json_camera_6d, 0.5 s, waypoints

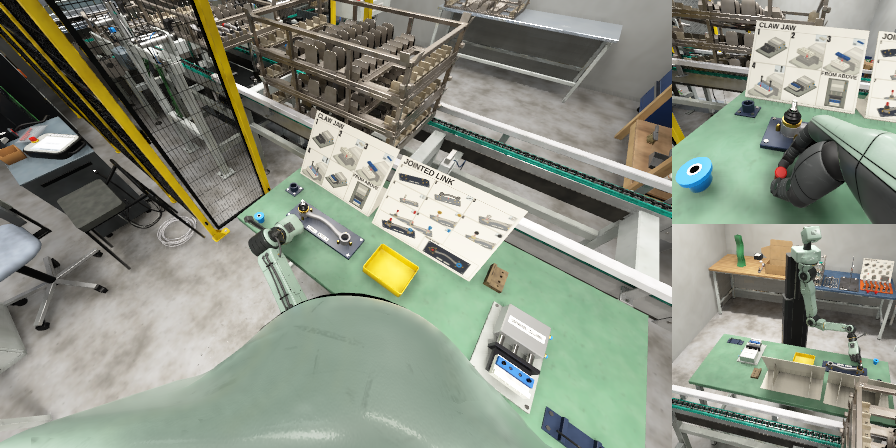R -208 21 952, -32 21 92, 74 -55 38, 6, tips 20 39 149, 21 74 151, 8 52 90, -13 48 80. Base. Camera 1674, 0 -57 -82
{"arm": {"position": [-0.208, 0.021, 0.952], "rotation": [-0.589, -0.808, -0.024, 0.741, -0.552, 0.382], "gripper": 0.006, "thumb": [0.020, 0.039, 0.149], "index": [0.021, 0.074, 0.151], "middle": [0.008, 0.052, 0.090], "ring": [-0.013, 0.048, 0.080]}, "base": [0.000, 0.000, 0.000]}

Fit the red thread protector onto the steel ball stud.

{"arm": {"position": [-0.209, 0.014, 0.942], "rotation": [-0.589, -0.808, -0.024, 0.741, -0.552, 0.383], "gripper": 0.000, "thumb": [0.020, 0.052, 0.145], "index": [0.023, 0.061, 0.146], "middle": [0.008, 0.053, 0.082], "ring": [-0.013, 0.048, 0.073]}, "base": [0.000, 0.000, 0.000]}
